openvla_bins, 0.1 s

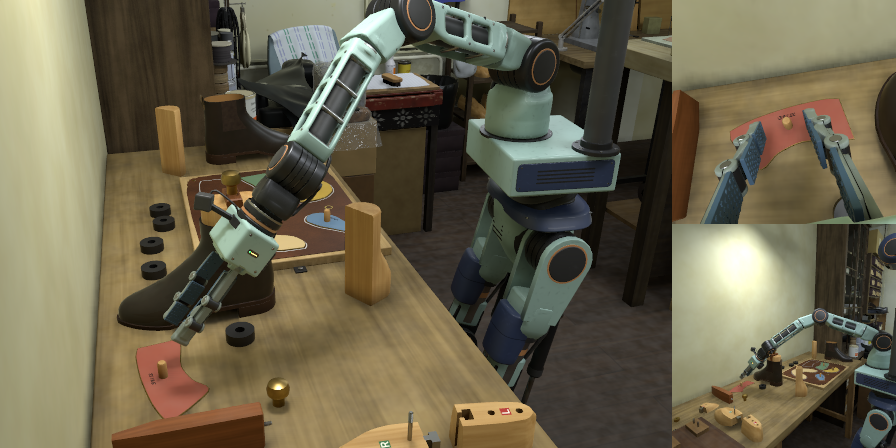R -229 144 1030, -61 79 8, -40 -39 83, 48. Base. Camera 658, 0 -91 -42

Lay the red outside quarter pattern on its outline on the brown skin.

123 132 128 128 128 128 89 128 128 128
